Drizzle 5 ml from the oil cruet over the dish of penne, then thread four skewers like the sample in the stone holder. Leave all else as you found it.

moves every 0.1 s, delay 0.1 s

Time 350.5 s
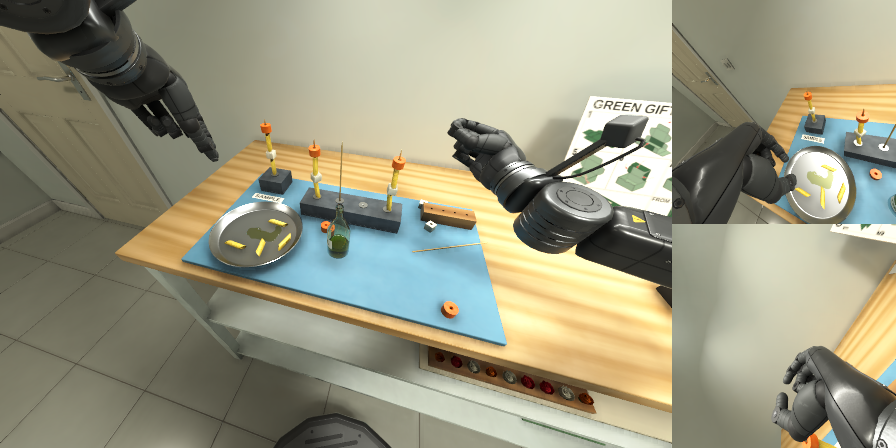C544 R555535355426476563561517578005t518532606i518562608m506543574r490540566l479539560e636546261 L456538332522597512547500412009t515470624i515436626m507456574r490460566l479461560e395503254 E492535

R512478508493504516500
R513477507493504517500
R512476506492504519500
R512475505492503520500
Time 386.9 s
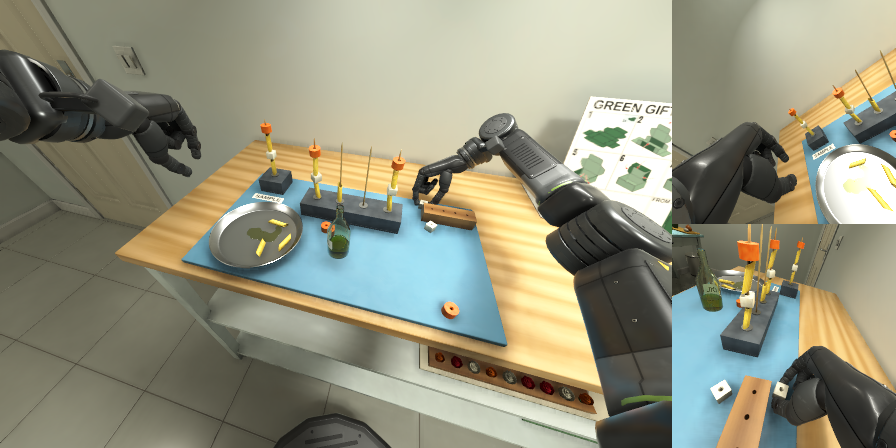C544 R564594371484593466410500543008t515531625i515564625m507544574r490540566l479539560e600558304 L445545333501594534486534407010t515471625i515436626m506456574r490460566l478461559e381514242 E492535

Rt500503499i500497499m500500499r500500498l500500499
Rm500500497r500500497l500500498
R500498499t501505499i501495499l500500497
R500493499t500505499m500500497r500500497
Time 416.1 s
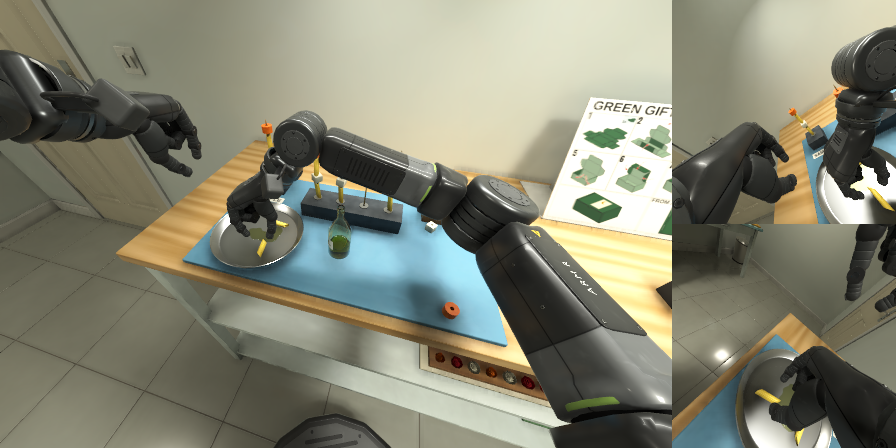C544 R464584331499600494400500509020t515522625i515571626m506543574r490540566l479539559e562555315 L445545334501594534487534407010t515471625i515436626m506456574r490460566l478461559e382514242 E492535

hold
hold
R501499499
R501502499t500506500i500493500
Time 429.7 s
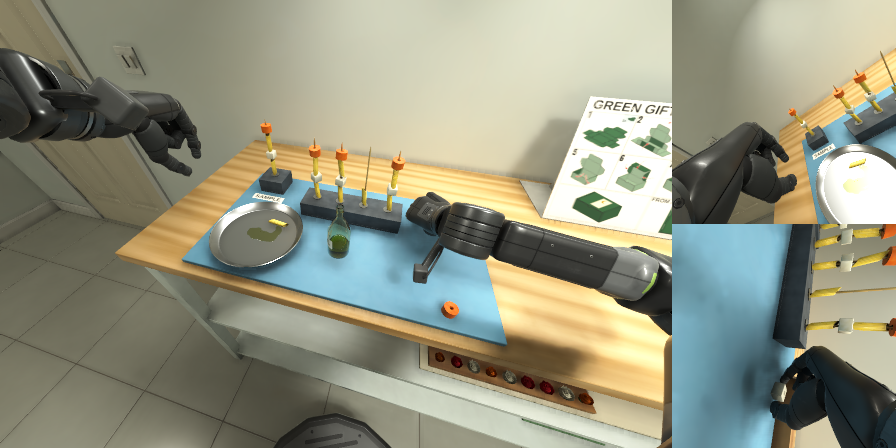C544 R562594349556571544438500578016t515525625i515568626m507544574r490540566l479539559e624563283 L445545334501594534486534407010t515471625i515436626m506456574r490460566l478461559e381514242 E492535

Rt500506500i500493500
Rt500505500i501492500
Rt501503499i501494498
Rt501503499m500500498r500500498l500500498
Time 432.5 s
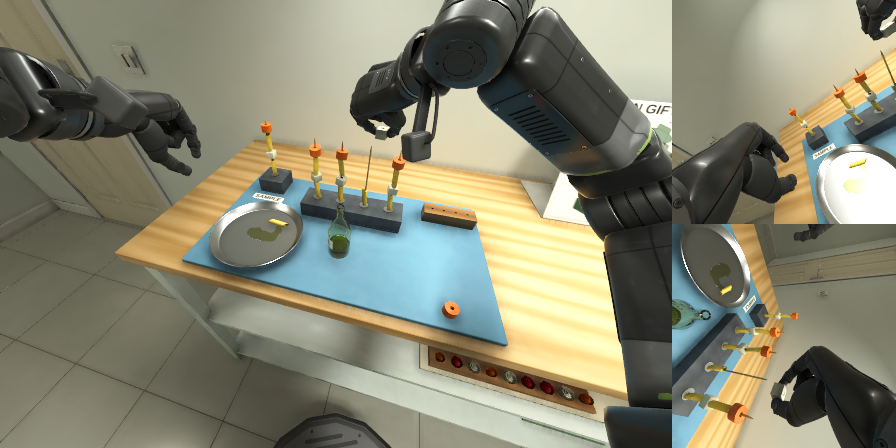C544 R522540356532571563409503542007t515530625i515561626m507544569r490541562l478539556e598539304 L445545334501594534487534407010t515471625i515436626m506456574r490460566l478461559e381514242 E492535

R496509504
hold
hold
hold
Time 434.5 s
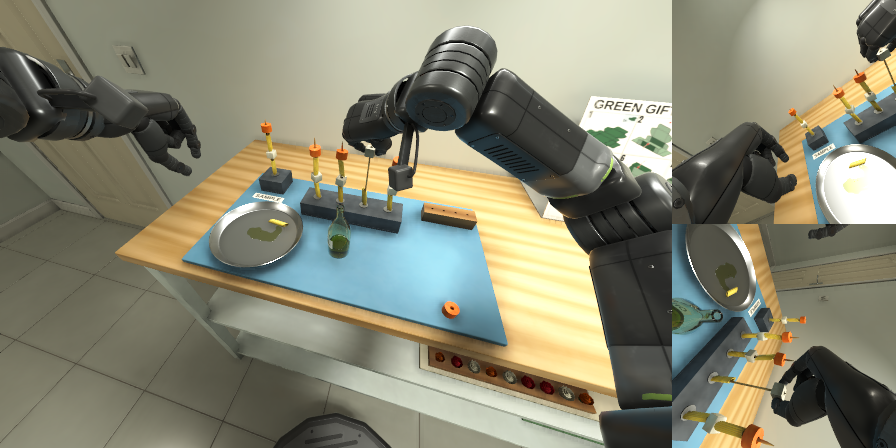C544 R521552358527571564408500539007t515530624i515561626m507544569r490541562l478539556e599547305 L445545333501594534487534407010t515471625i515436626m506456574r490460566l478461559e381514242 E492535

R501511499
hold
hold
hold
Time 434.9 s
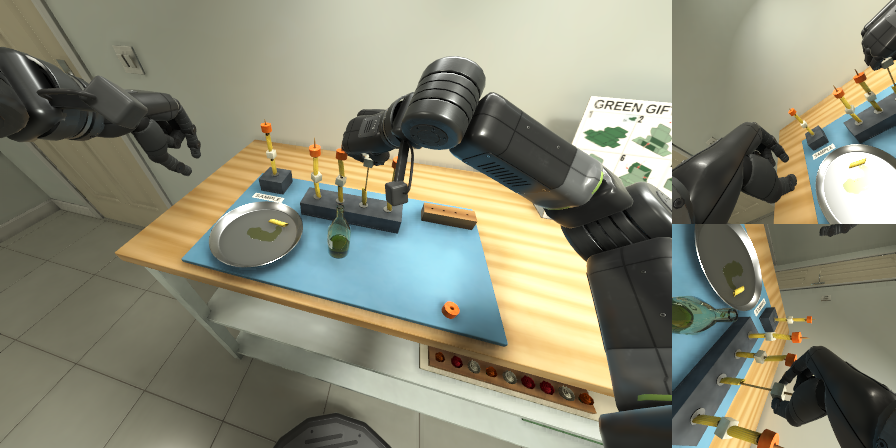C544 R521556358527571564408500539007t515530624i515561626m507544569r490541562l478539556e600550304 L445545333501594534487534407010t515471625i515436626m506456574r490460566l478461559e381514242 E492535

hold
R500498498t501503499i501497499 L505507503498502500500t500499500i500501500
Rt500501500i500499500 L511516507495503500500
R500498498t500499500i500501500 L517525511493505500500
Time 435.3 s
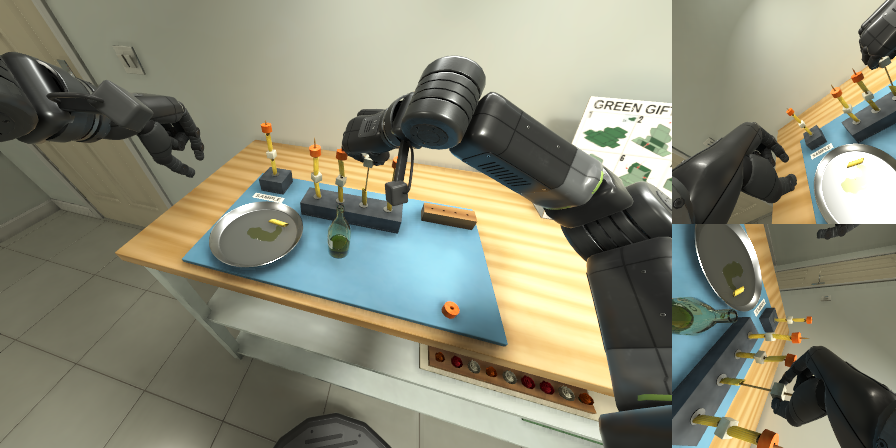C544 R521556358527571564408500539008t515530624i516561626m507544569r490541562l478539556e600550305 L446547335501595532485532407009t515471625i515436626m506456574r490460566l478461559e382514243 E492535

R500497498t500499500 L521531514492506500500
R499494494t500498500i500502500 L523535516491507500500e516501530
R497490490t500497500i499503500 L524538517489508500500e519502533
R498486482498499501500t500495500i499507500m500500501r500500501l500500501 L525539517489508500500e520505534
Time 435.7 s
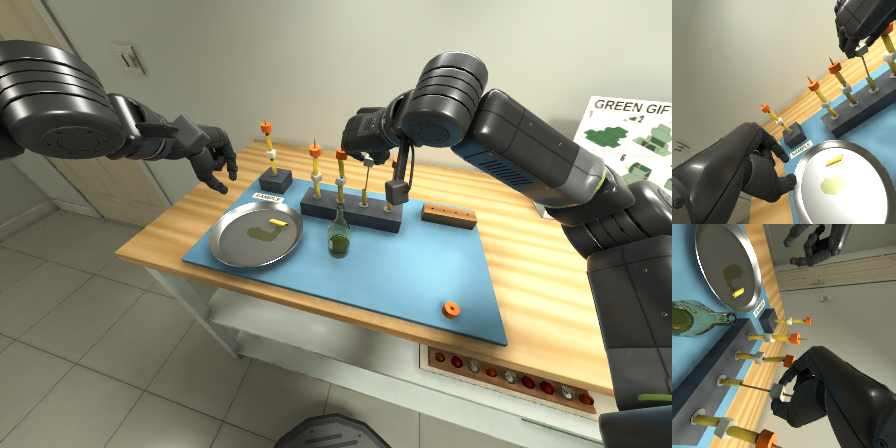C544 R520555357527572564408500539010t515528625i515563626m507544569r490541562l478539556e600549304 L455561340504598520476520405009t515470625i515437626m506456574r490460566l478461559e386515253 E492535

R501487475494498501500t500493500i499509499m500500502r500500502l500500502 L524539517490507500500
R509498471489496502500t500496500i500506499 L523536516491507500500
R517509471485495503500t500499500m499500502r500500502l500500502e521503487 L521532514492506499500
R522517472482494504500m499500502 L517525511493505499500
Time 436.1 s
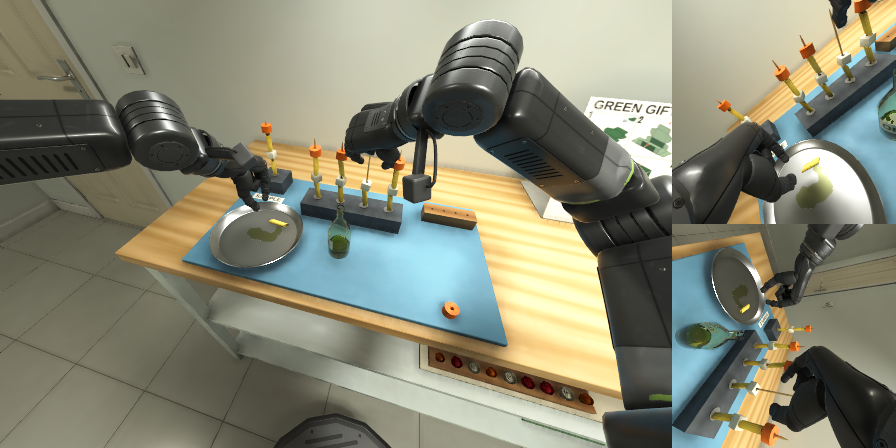C544 R522553347523579557406502535020t515522625i515571625m507544571r490541564l478539558e601547303 L465577347505600504466506406009t515470625i515437626m506456574r490460566l478461559e395518268 E492535

R523517473481494504500r500499501l501500501 L512517507495504500500
R522518473481494504500m500500502r500499501 L507509503
R521517474482495503500i500499500
R521517474482495503500
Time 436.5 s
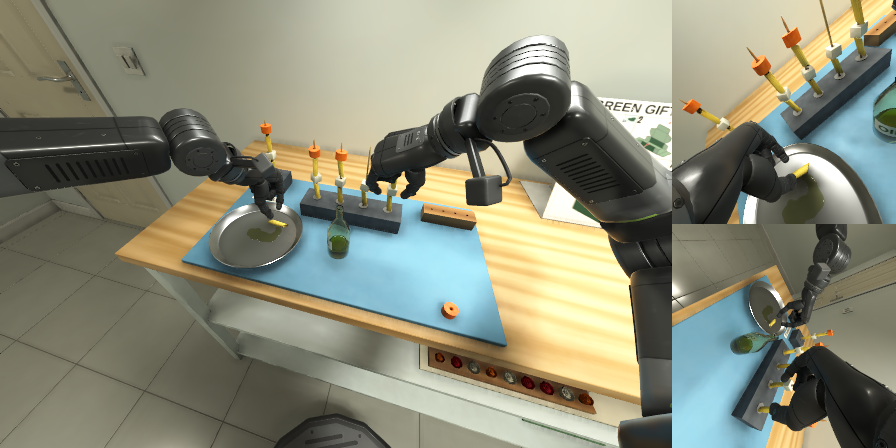C544 R531561335514592536404505526020t515523625i515572625m506544573r490540565l479539559e611551296 L469584350505600497462500408009t515470625i515437626m506456574r490460566l478461559e400523275 E492535

R521517474481494504500
R521518474481494504500
R521518475481494504500
R520518475482494503500
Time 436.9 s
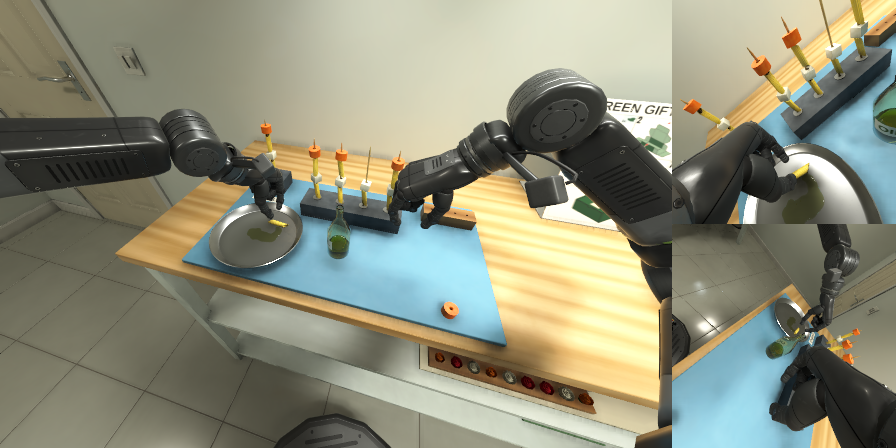C544 R539569324507599512402505517019t515523625i515571625m506544574r490540566l479539559e620556288 L469584350505600498462500408009t515470625i515437626m506456574r490460566l478461559e400523275 E492535

R520518474482494503500
R521518473481494503500
R521518474481494503500
R520519475482495503500
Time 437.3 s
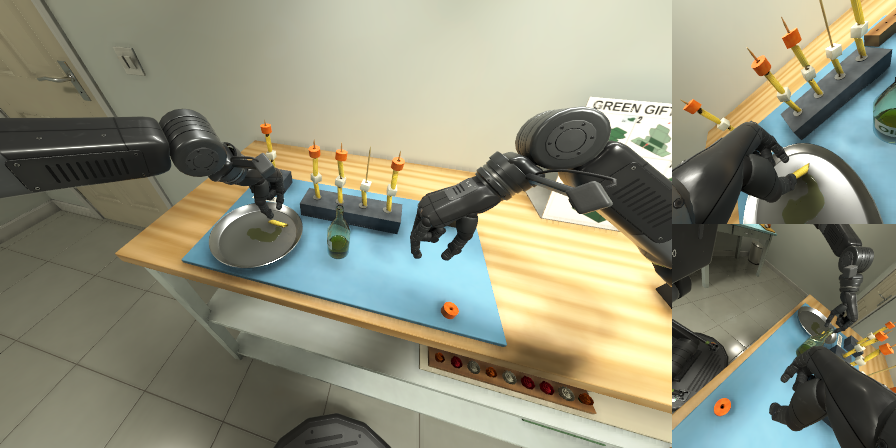C544 R548577312503599486400504507019t515523625i515571625m506544574r490540566l479539559e627560279 L469584350506600498462500407009t515470625i515437626m506456574r490460566l478461559e399523275 E492535

R518518476484495503500
R515514480487496503500
R511510485491497502500
R505505492495498501500
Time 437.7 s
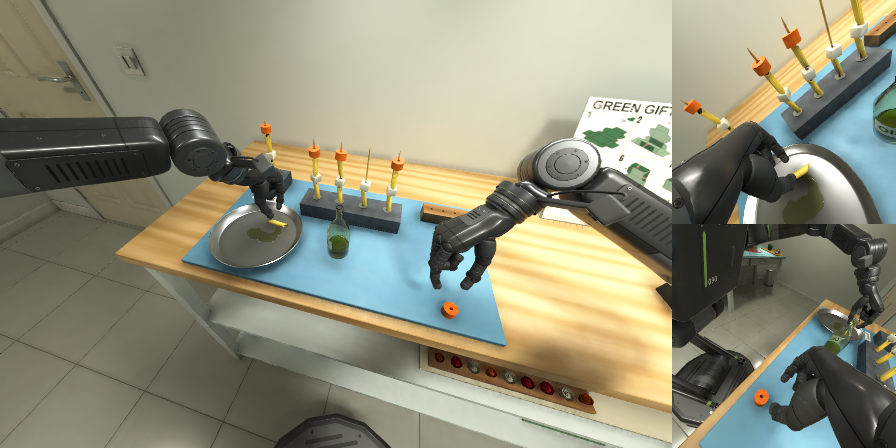C544 R555584303500594465400500500019t515523625i515571625m506544574r490540566l479539559e631561271 L469584350505600498462500407009t515470625i515437626m506456574r490460566l478461559e399523275 E492535

hold
R499499499
hold
hold
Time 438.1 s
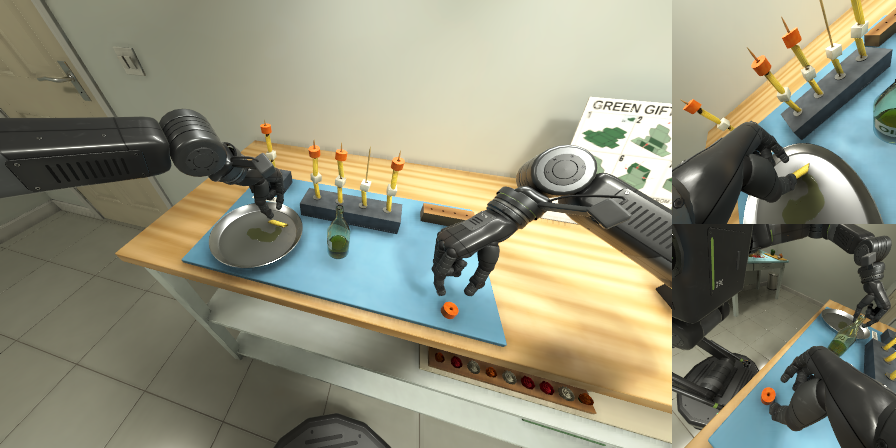C544 R556585301500593462400499499019t515523625i515571625m506544574r490540566l479539559e632562270 L469584350505600498462500407009t515470625i515437626m506456574r490460566l478461559e399523275 E492535

hold
hold
hold
R498499499
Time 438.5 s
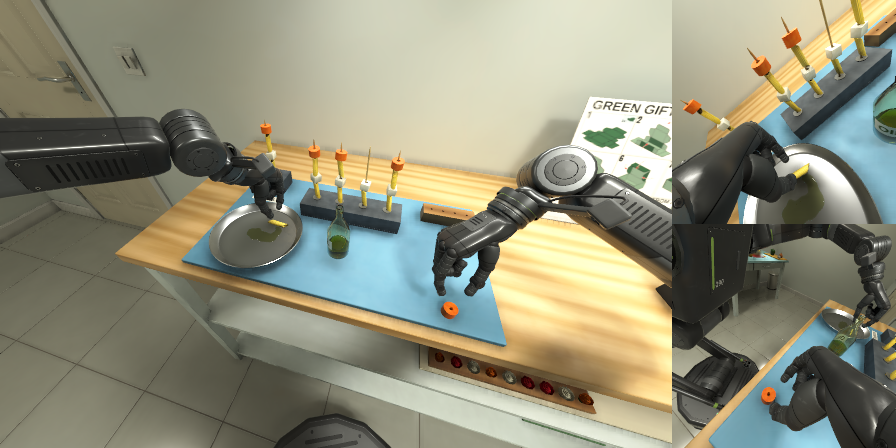C544 R556585301500593463400499499019t515523625i515571625m506544574r490540566l479539559e632561270 L469584350505600498462500407009t515470625i515437626m506456574r490460566l478461559e399523275 E492535

hold
R498498499
hold
hold
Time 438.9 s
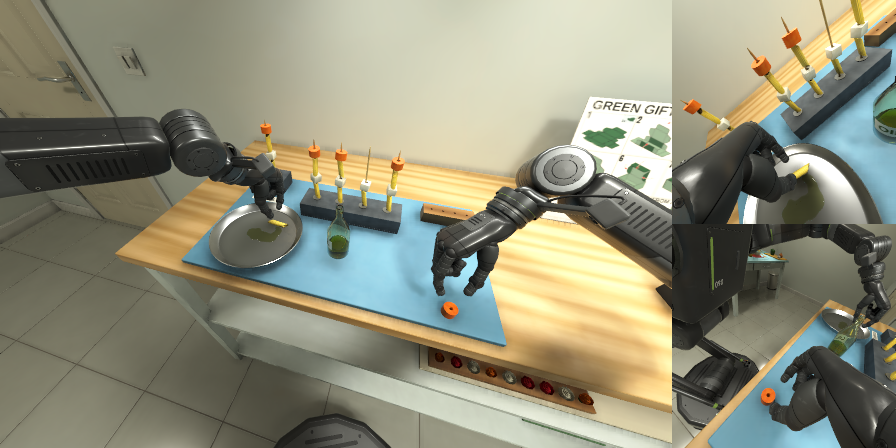C544 R556585301500593463400499499019t515523625i515571625m506544574r490540566l479539559e632562270 L469584350505600498462500407009t515470625i515437626m506456574r490460566l478461559e399523275 E492535

hold
L499510499
L499520499
L499524499e501509505
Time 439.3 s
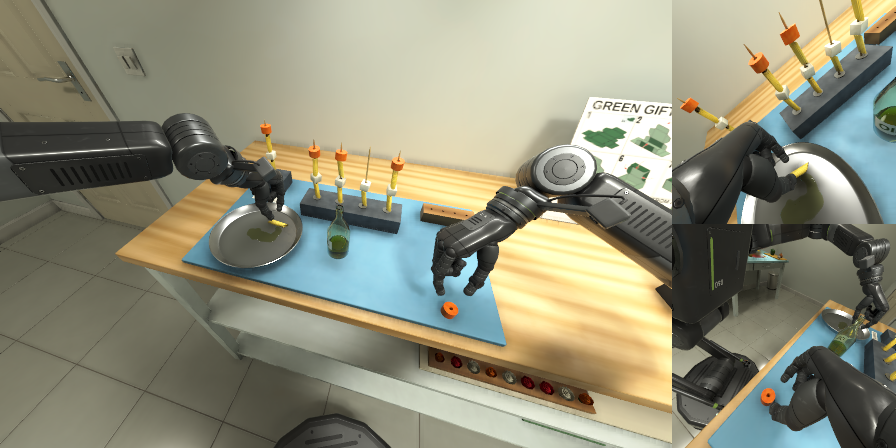C544 R556585302500593463400499499019t515523625i515571625m506544574r490540566l479539559e632562270 L469587350505600498462500408009t515470625i515437626m506456574r490460566l478461559e399524276 E492535

L499520499e501507504
Re500497500 L500512498e502504501
L500504498e502501502
hold
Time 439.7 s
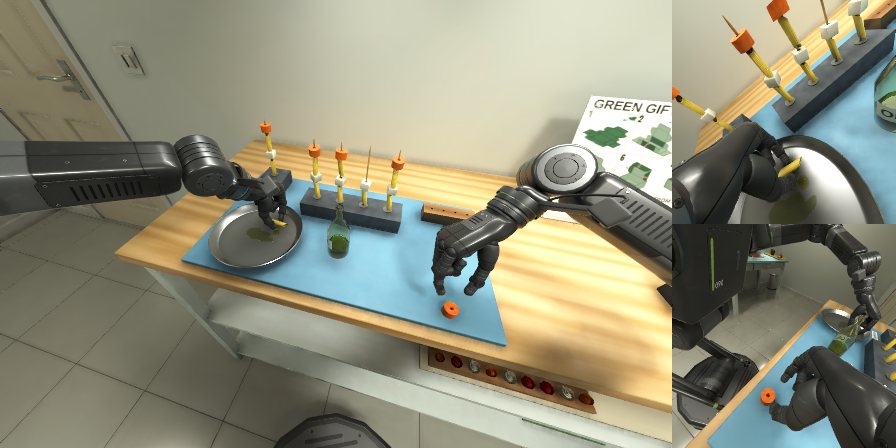C544 R556585301500593463400499499019t515523625i515571625m506544574r490540566l479539559e632561270 L469594350506600498462500407008t515470625i515437626m506456574r490460566l478461559e400526277 E492535

hold
Lt501500500
Lt501495500i501506500
hold
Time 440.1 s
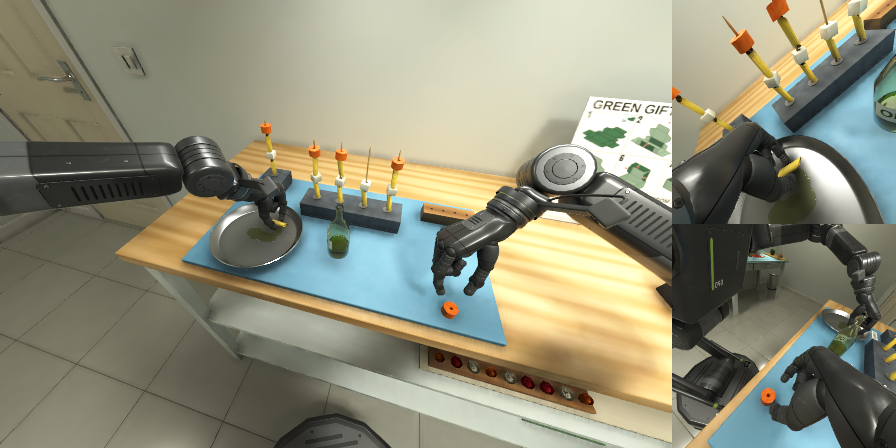C544 R556585301500593463400499499019t515523625i515571625m506544574r490540566l479539559e632561270 L469594350506600498462500407008t515470625i515437626m506456574r490460566l478461559e400526277 E492535

Lt500495500i501507500
R499499499 Lt500495500i501507500
Lt500497500i501508499
Lt500498499i500504498
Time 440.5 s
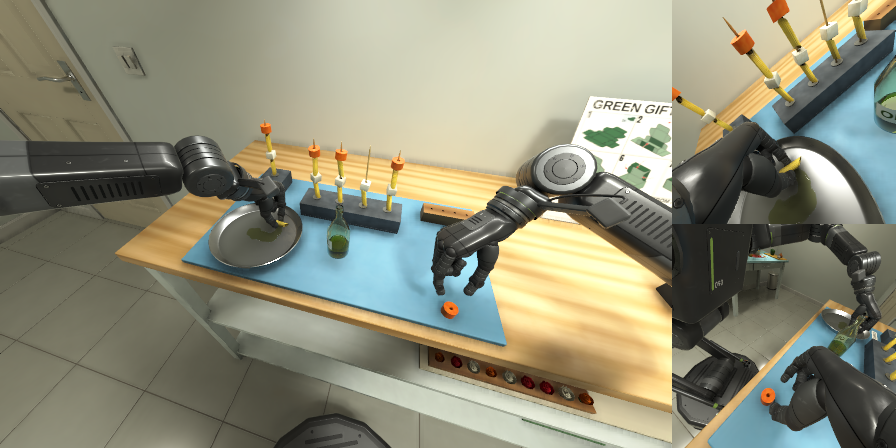C544 R556585301500593463400499499019t515523625i515571625m506544574r490540566l479539559e632561270 L469593350506600498462501407001t515465625i516442627m506456574r490460566l478461559e400526277 E492535

Lt500499499m500500499r500500499l500500499
hold
L498497498m500500498
L498490498
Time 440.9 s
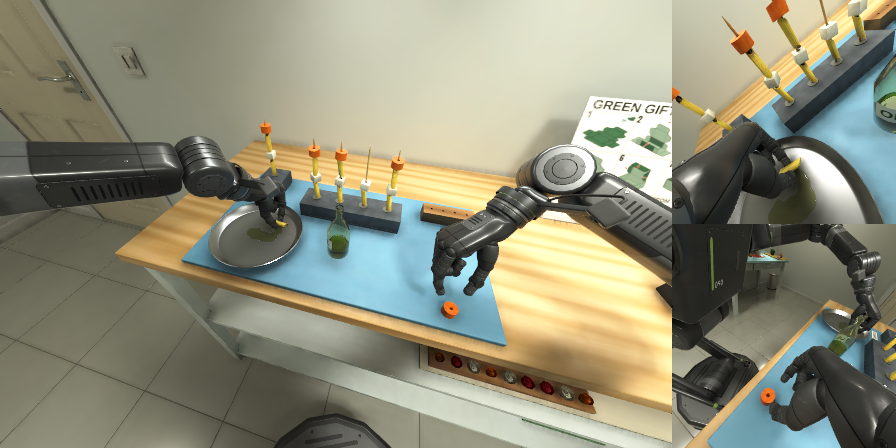C544 R556585301500593463400499499019t515523625i515571625m506544574r490540566l479539559e632561270 L469593350506600498462500407001t515466625i516443626m506456573r490460565l478461558e400526277 E492535

L499481499
L500476499
L500480499
L499490499
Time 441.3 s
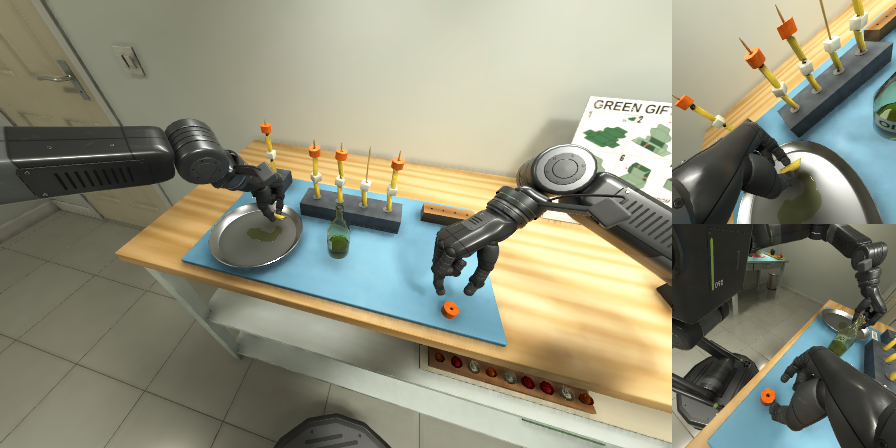C544 R556585301500593463400499499019t515523625i515571625m506544574r490540566l479539559e632561270 L469586350506600498462500407001t515466625i516443626m506456572r491460565l478461558e399524276 E492535

L499497499
hold
hold
L503495499503502502500
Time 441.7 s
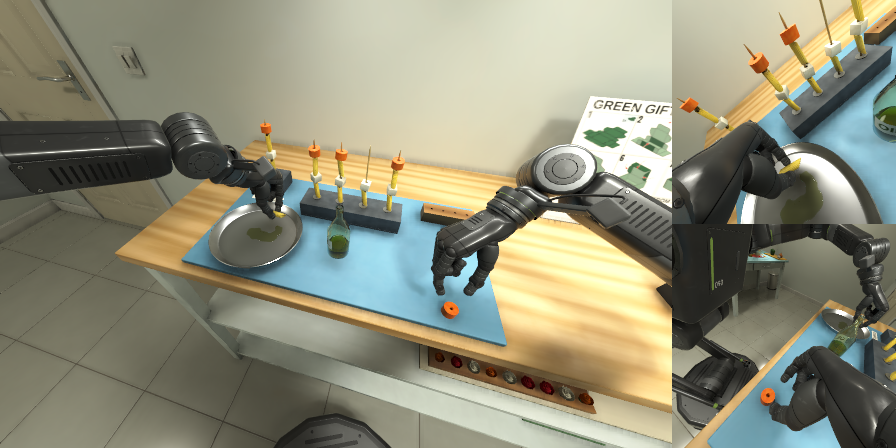C544 R556585301500593463400499499019t515523625i515571625m506544574r490540566l479539559e632561270 L469585350505600498462500407001t515466625i516443626m506456572r491460565l478461558e399523275 E492535

L506490499507504504500
L511485499510506507500e508486499
L513484498512508509500e511483499
L514482498514509510500
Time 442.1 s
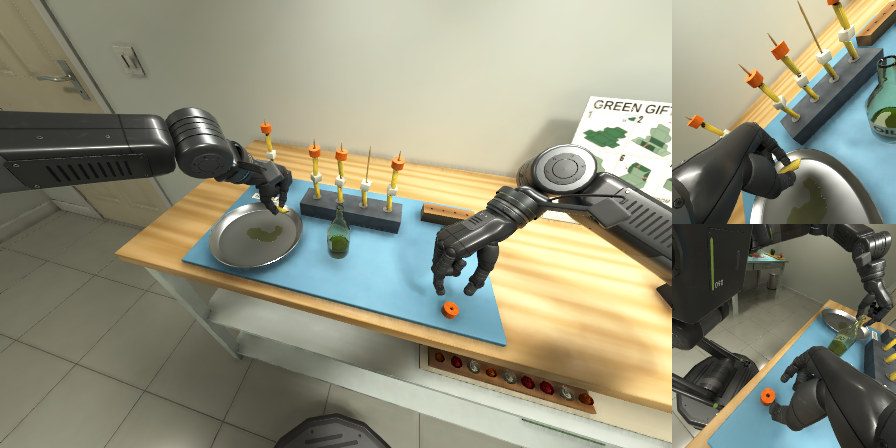C544 R556585301500593463400499499019t515523625i515571625m506544574r490540566l479539559e632561270 L472581350498600508456506411001t515466625i516443626m506456572r490460565l478461558e401520275 E492535

L513483498514509510500
L513482499514509510500
L513483498515509510500
L513483498515509510500
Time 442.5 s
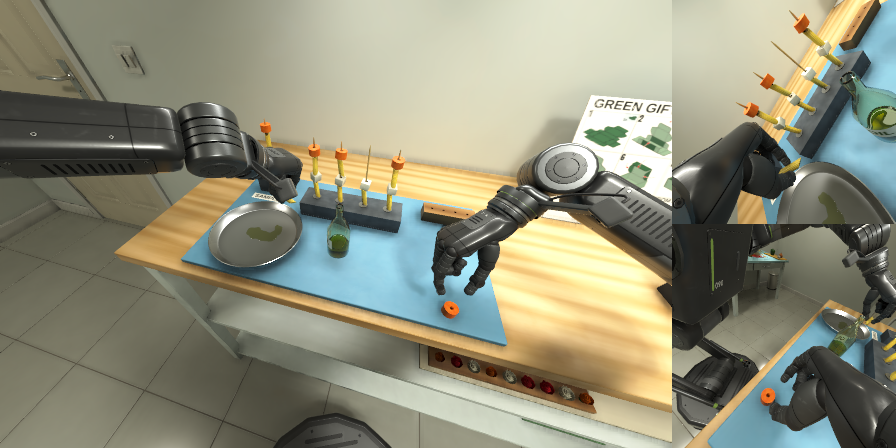C544 R556585301500593463400499499019t515523625i515571625m506544574r490540566l479539559e632561270 L477574351486595529443516420001t515466625i516443626m506456572r490460565l478461558e405514275 E492535

L513484498515509510500
L513484499514509510500
L512484499514509510500e511490500
L512484498514509511500
